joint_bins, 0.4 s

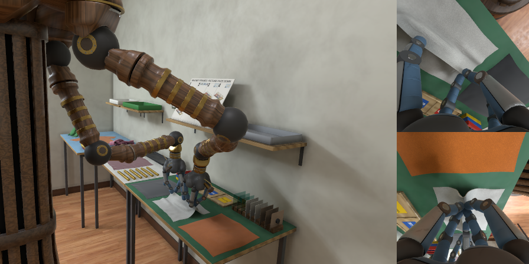R joints 45 65 -119 97 63 -56 -64, 591 -115 57, 3 20 -98, -61 78 15, 0, tips 0 -8 179, 15 3 177, 2 7 180, -10 1 178. L joints -67 26 70 90 -23 -99 -14, 610 73 57, -1 -2 -100, -99 16 1, 0, tips 0 11 182, 116 0 177, 0 -8 182, -115 0 177. Torso joints 461. Base. Camera -209 -1042 627, 65 74 -17, 76 -65 5

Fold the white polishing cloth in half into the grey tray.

130 133 131 137 130 123 132 0 128 128 128 128 128 128 128 128 128 128 128 128 127 129 126 137 127 119 127 0 128 128 128 128 128 128 128 128 128 128 128 128 128 128 128 128
